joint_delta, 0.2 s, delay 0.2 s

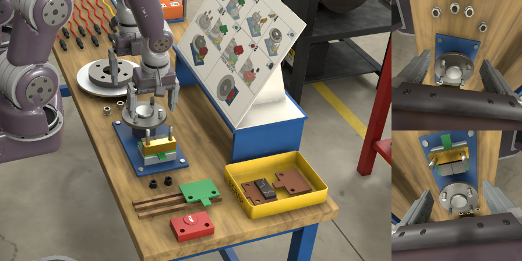R joints -16 18 29 110 22 22 -92, 377 -68 146, 1 14 -99, -100 4 0, 94. L joints -11 7 50 94 17 29 -97, 386 96 140, -1 -14 -99, 100 -5 0, 94. Torso joints 745. Base. Camera -112 -1325 1070, 35 72 -59, 91 -40 6

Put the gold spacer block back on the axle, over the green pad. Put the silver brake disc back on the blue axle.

R370556511410623497514500 L686506529474546534276500 B500500500
